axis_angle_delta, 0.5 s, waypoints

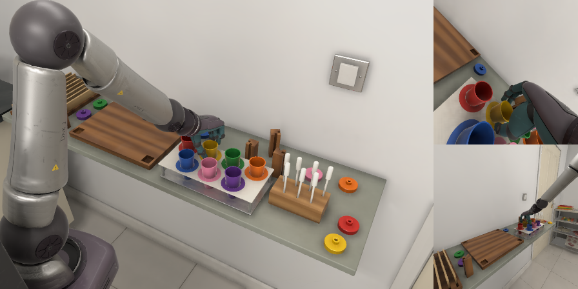R 511 -214 84, 9 -22 -97, 95 -28 15, 46, tips 15 14 125, 24 74 125, 6 75 126, -10 42 56, -22 42 51. Base. Camera -289 -422 762, 76 18 -63, 23 -97 -1

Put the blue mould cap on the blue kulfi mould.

position: 1.4 0.6 3.3; rotation: 0.93 0.36 0.01 1.1; gripper: 6.9; thumb: 0.0 -0.9 -0.1; index: 0.0 1.4 0.0; middle: 0.0 1.4 -0.1; ring: 0.0 -0.2 0.9; little: 0.1 -0.2 0.7
base: 0.0 0.0 0.0
